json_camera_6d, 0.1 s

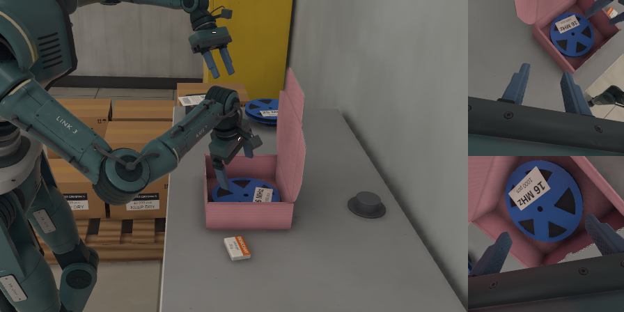R 7 30 1238, 16 71 69, -51 66 -55, 104. L -30 -233 1410, 37 93 -1, -74 29 -61, 44. Base. Camera 743, 5 -88 -48
{"right": {"position": [0.007, 0.030, 1.238], "rotation": [0.843, 0.266, -0.467, -0.514, 0.656, -0.553], "gripper": 0.104}, "left": {"position": [-0.030, -0.233, 1.410], "rotation": [0.566, -0.240, -0.789, -0.736, 0.286, -0.614], "gripper": 0.044}, "base": [0.000, 0.000, 0.000]}

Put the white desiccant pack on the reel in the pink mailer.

{"right": {"position": [0.011, 0.021, 1.210], "rotation": [0.947, 0.118, -0.297, -0.289, 0.714, -0.637], "gripper": 0.068}, "left": {"position": [-0.030, -0.233, 1.410], "rotation": [0.566, -0.239, -0.789, -0.735, 0.286, -0.614], "gripper": 0.044}, "base": [0.000, 0.000, 0.000]}
